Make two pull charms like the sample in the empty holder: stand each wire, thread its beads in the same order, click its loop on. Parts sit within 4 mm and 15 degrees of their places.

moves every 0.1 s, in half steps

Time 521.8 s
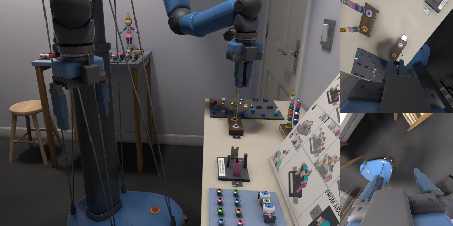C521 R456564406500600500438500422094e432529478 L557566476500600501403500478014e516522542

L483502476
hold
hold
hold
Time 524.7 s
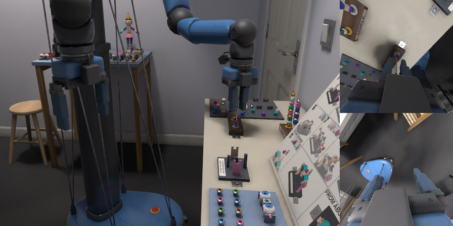C521 R456564406500600500438500422094e432529478 L555581473500600500403500475024e515522542

L503416506
L506434517500504500500
L516462542500510500500
L527488567502516500500
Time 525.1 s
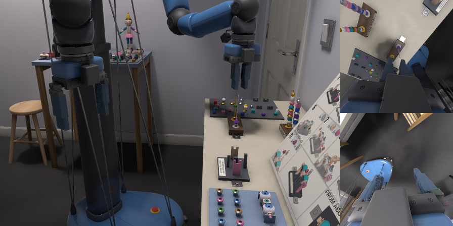C521 R456564406500600500438500422094e432529478 L557567477500600499402500478021e515523544

L536508584502522502500
L539520592500526500500
L537534592500528500500
L534546588500526500500
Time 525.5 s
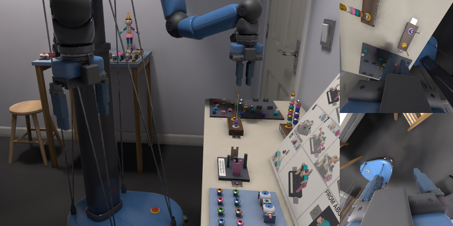C521 R456564406500600500438500421094e432529478 L565571497500600500400500497021e512526555

L533558580500526500500
L531566574502526498500
L528568571502524498500
L527568563500522500500
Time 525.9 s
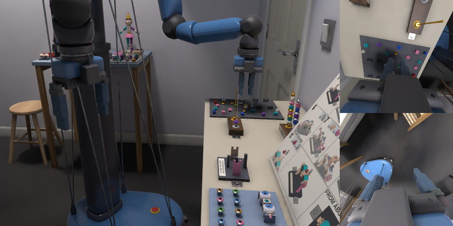C521 R456564406500600500438500422094e432529478 L572585514500600500401500516021e509528563

L518560544500516500500
L510546525500510498500
L503526510
L500508502
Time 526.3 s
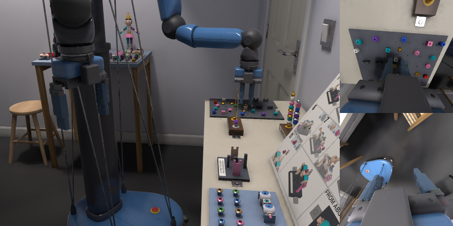C521 R456564406500600500438500422094e432529478 L575595520500600499403500525021e509529565

L500498500502500500500
hold
hold
L500510500
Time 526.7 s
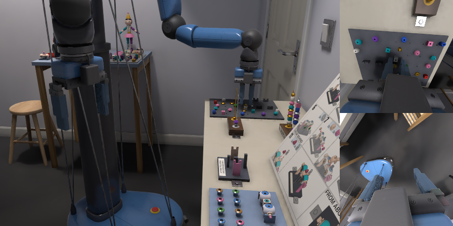C521 R456564406500600500438500422094e432529478 L575595520500600500403500525021e509529565

L500520500
L500522500
L502518500
L500512500
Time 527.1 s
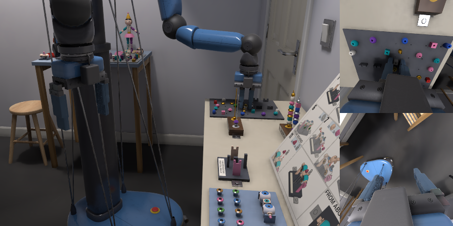C521 R456564406500600500438500422094e432529478 L575599520500600500403500525021e510528564

hold
hold
L500498500500500500479
hold
hold
